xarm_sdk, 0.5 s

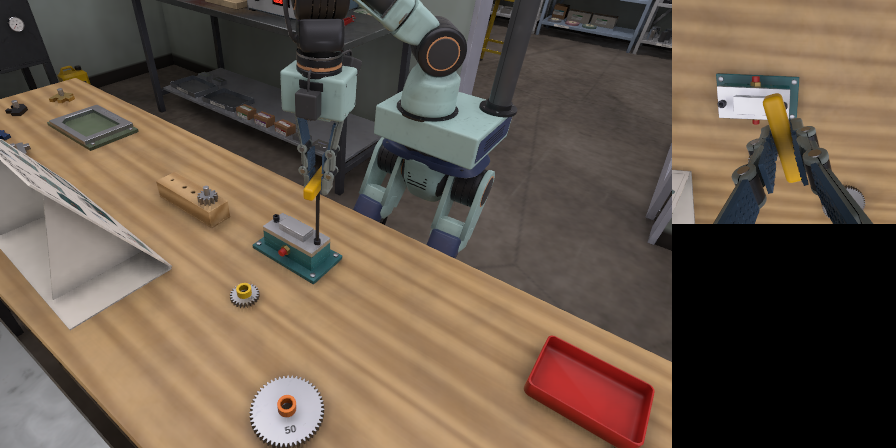R 500 49 198, 1 0 -100, -31 95 -1, 17. Base. Camera 964 439 596, -62 -47 -63, -62 78 3
arm.set_servo_cartesian([500.1, 48.7, 197.9, -179.6, 0.3, -161.7])
arm.set_gripper_position(103)
base.move(0.0, 0.0, 0.0)

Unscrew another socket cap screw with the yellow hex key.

arm.set_servo_cartesian([500.0, 49.3, 210.2, -180.4, 0.3, -164.7])
arm.set_gripper_position(1)
base.move(-0.1, 0.1, 0.0)
